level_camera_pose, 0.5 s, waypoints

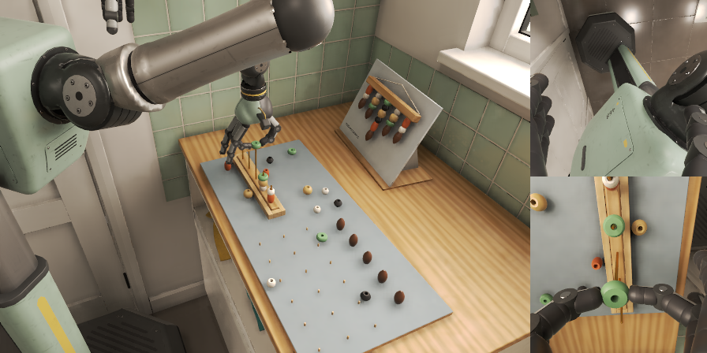R -22 588 853, 1 100 0, -92 1 -40, 21, tips 0 -23 128, 23 78 145, 0 16 130, -23 78 145. L -282 247 784, -10 98 -19, 23 -17 -96, 126, tips 0 76 145, 23 -74 147, 0 -74 147, -23 -74 147. Camera 728, 1 63 78, 100 -1 0
R495647463501600500408501460021t500500500i500500500m500500500r500500500 L430562446490598481523483404126t500500500i500500500m500500500r500500500

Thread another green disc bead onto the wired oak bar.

R494661463501600500408501460006t500503499i500500499m500494497
